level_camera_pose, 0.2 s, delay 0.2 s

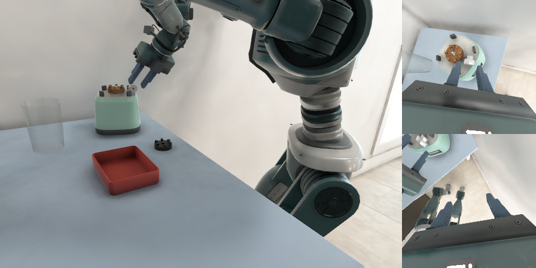R -74 64 1010, 0 100 0, -21 0 98, 77. L -189 174 866, -58 78 22, 72 38 58, 34. Base. Camera 330, 2 37 93, 100 -4 0
R481516503500600500479500598077 L453543467442578522572538558034 B500500500

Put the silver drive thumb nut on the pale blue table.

R482516503 L450548468442578522573538557034
